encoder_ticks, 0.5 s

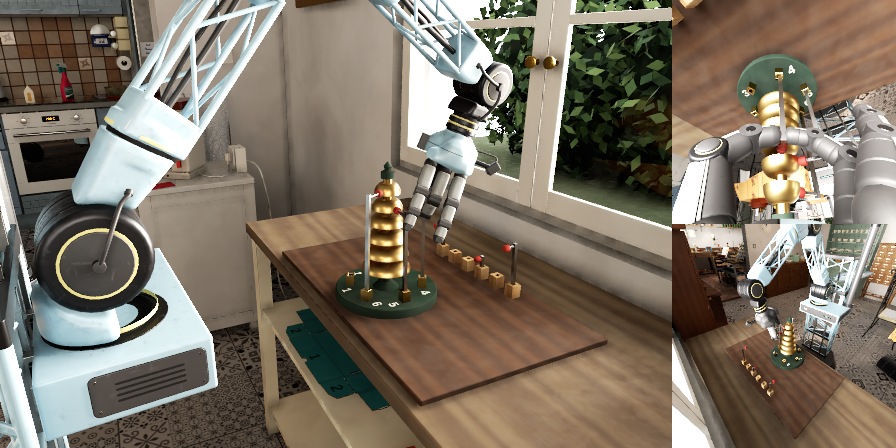R joints 0 32 5 93 8 75 126, 663 84 194, -35 15 -93, -56 -82 8, 1, tips 0 -14 157, 30 98 176, 0 10 159, -30 98 176. Torso joints 420. Base. Camera 41 -703 529, 45 83 -33, 88 -48 -2
2050,2411,2106,3112,2136,2898,3487,1,0,-14,157,30,98,176,0,10,159,-30,98,176,420,0,0,2048

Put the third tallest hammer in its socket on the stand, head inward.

2048,2415,2106,3117,2137,2888,3486,0,0,-8,153,30,98,176,0,-3,152,-30,98,176,420,0,0,2048
